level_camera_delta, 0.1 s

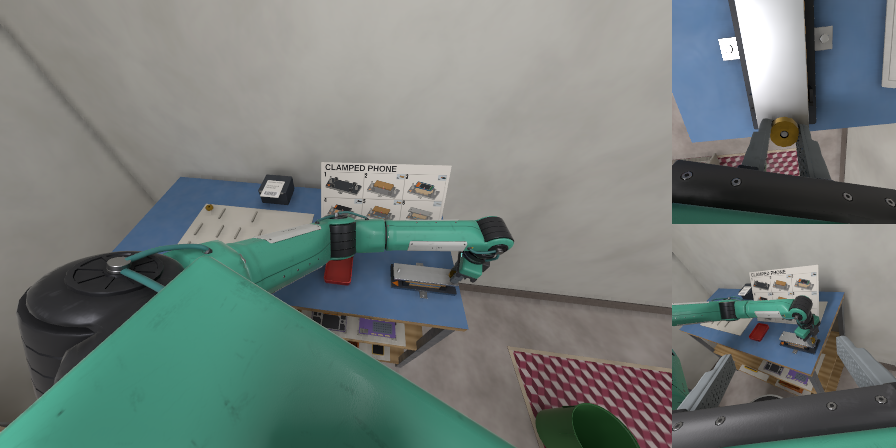R 511 185 3, -46 45 77, 89 18 42, 110. L 368 637 326, 0 100 2, 40 -1 92, 27. Base. Head 30 50. Camera 1558, 0 77 64, 100 0 0

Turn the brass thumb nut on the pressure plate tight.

R500500500500500500500 L500500501500500500488 B500500500
